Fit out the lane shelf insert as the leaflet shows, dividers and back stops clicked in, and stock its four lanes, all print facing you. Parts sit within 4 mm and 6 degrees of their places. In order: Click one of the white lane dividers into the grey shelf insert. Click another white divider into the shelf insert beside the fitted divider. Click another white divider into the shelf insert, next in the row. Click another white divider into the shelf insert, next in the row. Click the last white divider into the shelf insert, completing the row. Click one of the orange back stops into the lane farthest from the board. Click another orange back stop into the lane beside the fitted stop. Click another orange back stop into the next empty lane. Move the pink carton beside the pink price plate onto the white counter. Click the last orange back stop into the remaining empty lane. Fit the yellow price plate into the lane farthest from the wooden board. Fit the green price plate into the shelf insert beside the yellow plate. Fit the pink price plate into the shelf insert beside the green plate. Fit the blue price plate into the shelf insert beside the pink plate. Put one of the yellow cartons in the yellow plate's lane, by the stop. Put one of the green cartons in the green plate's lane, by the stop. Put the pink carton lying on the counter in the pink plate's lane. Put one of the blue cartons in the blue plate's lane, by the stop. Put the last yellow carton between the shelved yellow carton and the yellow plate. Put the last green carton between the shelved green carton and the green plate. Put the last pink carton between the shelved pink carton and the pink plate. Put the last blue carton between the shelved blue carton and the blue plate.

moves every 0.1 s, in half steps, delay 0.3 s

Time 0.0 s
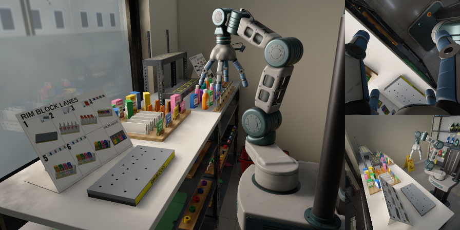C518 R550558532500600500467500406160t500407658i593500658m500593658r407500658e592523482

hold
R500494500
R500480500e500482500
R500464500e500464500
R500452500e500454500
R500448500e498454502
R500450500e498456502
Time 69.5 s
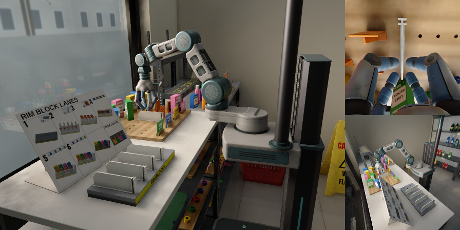C518 R459606614500600500410500457026t500478657i523500657m500522657r477500657e516516577

R500528500
R500516500
R500506500
hold
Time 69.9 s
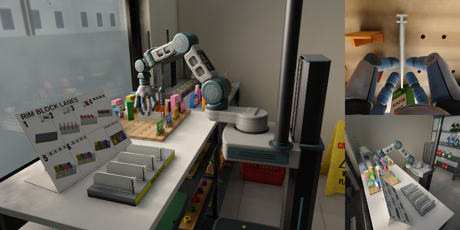C518 R458613614500600500409500458026t500478657i523500657m500522657r477500657e514518579

R500500500
hold
Rt500505500i495500500m500496500r504500500
hold
Rt500505500i495500500m500496500r504500500
Rt500505500i495500500m500496500r504500500
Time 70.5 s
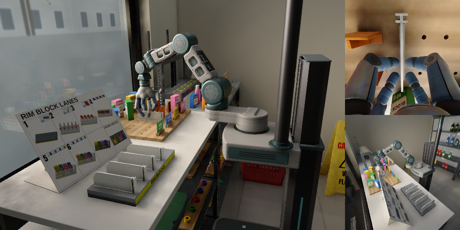C518 R458615614500600500409500458025t500478658i523500657m500522657r477500657e513519579

Rt500505500i495500500m500496500r504500500
Rt500505500i495500500m500496500r504500500
Rt500501500i499500500m500496501r504500501
Rm500501500r504500500
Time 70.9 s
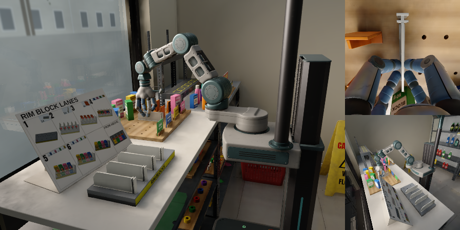C518 R458615614500600500409500458013t500485658i516500657m500517657r482500657e513519579

Rt500500499r502500500
Rt500511494i485500492m500486492r512500492
Rt500521488i469500481m500470481r527500482
Rt500529481i459500468m500459469r538500469
hold
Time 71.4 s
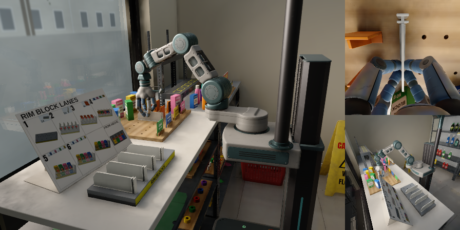C518 R458615614500600500409500458011t500486658i515500658m500516658r486500658e513519579

R500498500m500463470
R500486500
R500470500
R501454488
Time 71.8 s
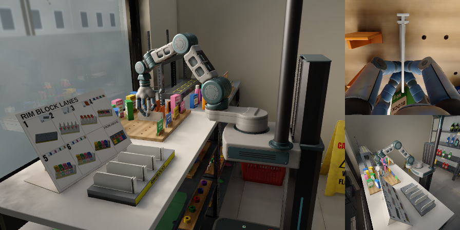C518 R458615614500600500409500458004t500489656i512500657m500512656r489500656e513519579

R503444472
R505440442
R508444418
R509454402
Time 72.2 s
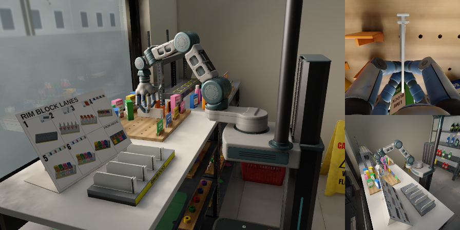C518 R458608613499600500409499458004t500489656i512500657m500512656r489500656e515517578

R510464394
R512470393e528480432
R512474393
R512480391
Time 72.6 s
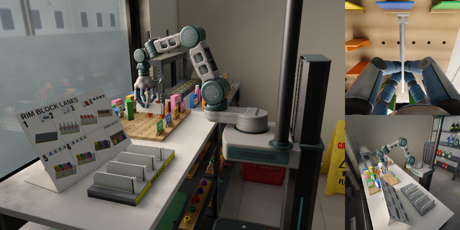C518 R460597595499600500409499458004t500489656i512500657m500512656r489500656e522511567

R512484391
R512488391
R512492389
R512498389
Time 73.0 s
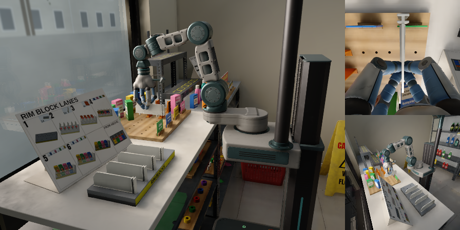C518 R463592572499600500409499458004t500489656i512500657m500512656r489500656e529507553

R512502391
R512508391
R514514391
R514522393
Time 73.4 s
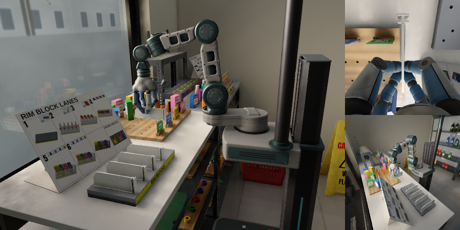C518 R465591548499600500409500458004t500489656i512500657m500512656r489500656e534506542

R514530395
R512540411
R511548431
R506548458
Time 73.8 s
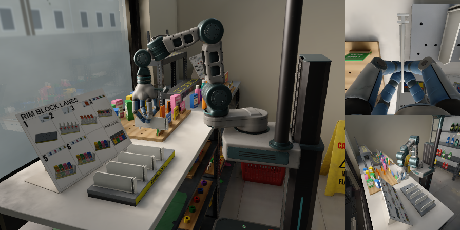C518 R468595525500600500409500458004t500489656i512500657m500512656r489500656e536505534

R501540484
R500524498
hold
hold
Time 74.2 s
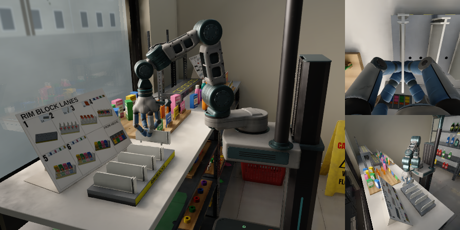C518 R470604512500600500409500458004t500489656i512500657m500512656r489500656e533506527

hold
hold
hold
R500500502t500526482i461500468m501463471
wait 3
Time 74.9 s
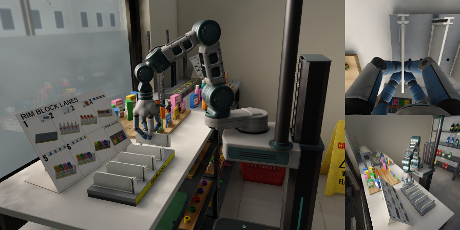C518 R470606512500600500409500458004t500489656i512500657m500512656r489500656e532506527

hold
R500502502498500498500
R500506502496498498500i461499468m501463471
R498508504i461499468m501463471
R500510502i461499468m501463471
R500512500498500500500i461499468m501463471
R500512500i461499468m501463471
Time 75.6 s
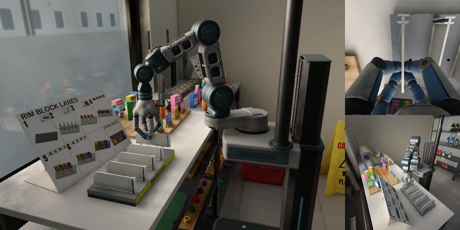C518 R470607513501600499410500457004t500489656i512500657m500512656r489500656e531506527

R500510500m501463471r536499470
R500510500m501463471r536499470
R500512500i461499467m501463471r536499470
R500512500i461499467m501463471r536499470
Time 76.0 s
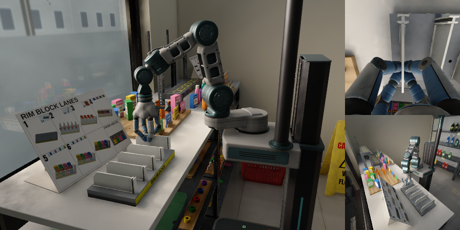C518 R470609513501600498410500457004t500489656i512500657m500512656r489500656e529507528

R500510500i461499467m502463471r536499470
R500510500i461499467m502463471r536499470
R500512500i461499467m502463471r536499470
R500512502i461499468m502463471r536499471
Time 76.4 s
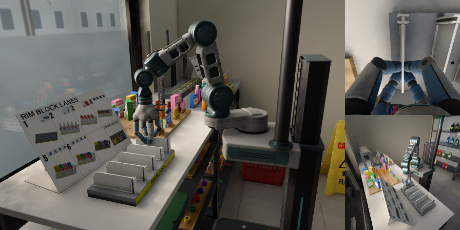C518 R470612513501600498410500457004t500489656i512500657m500512656r489500656e528507527

R500512502i461499468m502464471r536499471
R498500500500500500500t501525483i461499468m502464471r536499471
Rt501525483i461499468m502464471r536499471
Ri461499467m502463471r536499470
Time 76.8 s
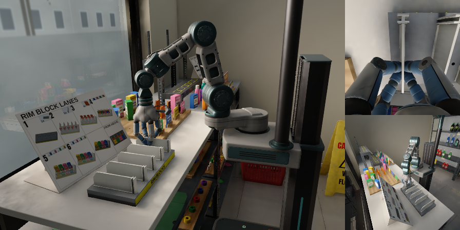C518 R470613513500600497410499457003t500489656i512500656m500512656r489500656e527507527

Ri461499467m502463471r536499470
Rt501525483i461499467m502463471r536499470
Rt501525483i461499467m502464471r536499470
Rt501525483i461499467m502464471r536499470
R500500502t501525483i461499467m502464471r536499470
R500498502t501525483i461499467m502464471r536499470
Rt501525483i461499467m502463471r536499470
Rt501525483i461499467m502463471r536499470
Rt501525483i461499467m502463471r536499470
